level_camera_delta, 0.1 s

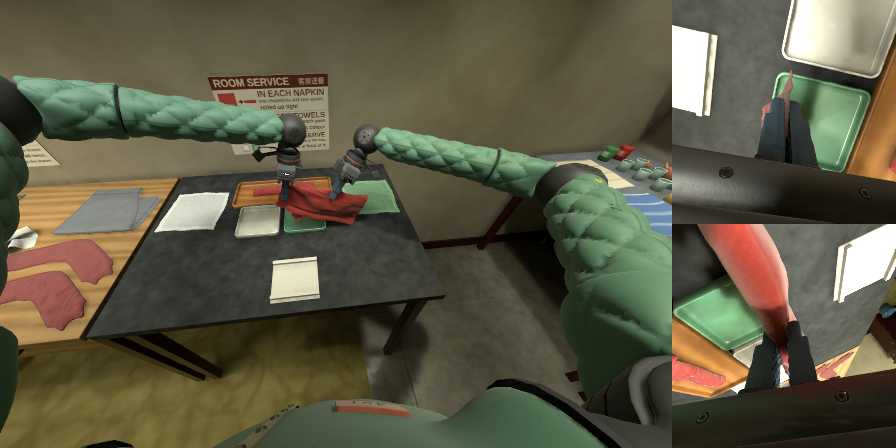R -11 484 597, -51 81 -29, 11 -27 -96, 9. L -168 469 573, -21 97 -16, -11 14 98, 2. Base. Head -7 46. Camera 1433, 0 72 69, 100 0 0

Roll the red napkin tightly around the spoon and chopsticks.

R521500484500500500496 L521500485500500500501 B500500500 E500500
